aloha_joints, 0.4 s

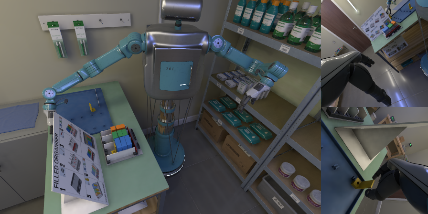R joints -9 56 28 46 94 -55 -93, 290 -727 73, 10 -27 -96, 94 34 0, 22, tips 15 21 124, 15 72 125, 6 44 74. L joints 29 63 -9 109 95 -86 -37, 400 329 302, 0 0 -100, -42 91 0, 96, tips 15 12 123, 21 -106 124, 4 -106 125. Torso joints 449. Base. Camera 1044 -264 857, -76 15 -63, 14 99 6
[0.509, 1.097, -0.164, 1.900, 1.663, -1.506, -0.644, 1.00, 0.015, 0.012, 0.123, 0.021, -0.106, 0.124, 0.004, -0.106, 0.125, -0.160, 0.985, 0.488, 0.810, 1.642, -0.961, -1.621, 0.23, 0.015, 0.021, 0.124, 0.015, 0.072, 0.125, 0.006, 0.044, 0.074, 0.449, 0.000, 0.000, 0.000]

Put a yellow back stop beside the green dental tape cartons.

[0.509, 1.097, -0.164, 1.900, 1.664, -1.506, -0.645, 1.00, 0.015, 0.012, 0.123, 0.021, -0.106, 0.124, 0.004, -0.106, 0.125, -0.162, 0.984, 0.489, 0.813, 1.641, -0.959, -1.619, 0.16, 0.015, 0.026, 0.124, 0.015, 0.068, 0.125, 0.006, 0.044, 0.074, 0.449, 0.000, 0.000, 0.000]
